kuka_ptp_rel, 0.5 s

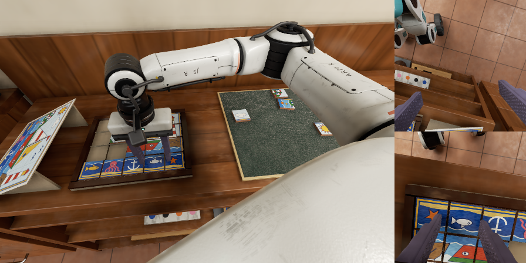R joints 87 24 -90 103 -93 89 -78, 417 -60 47, 0 0 -100, 39 92 0, 63. L joints 168 77 -128 120 -56 115 -134, 280 360 283, 0 0 -100, 0 100 0, 128. Torso joints 360. Base. Head -30 50. Camera 137 -38 464, 56 -32 -77, -50 -87 0

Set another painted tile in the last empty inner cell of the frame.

R: PTP_REL {A1 1.27, A2 19.89, A3 1.62, A4 10.77, A5 0.79, A6 1.97, A7 -3.37}
L: PTP_REL {A1 0.02, A2 0.07, A3 -0.01, A4 -0.01, A5 -0.04, A6 0.05, A7 -0.04}
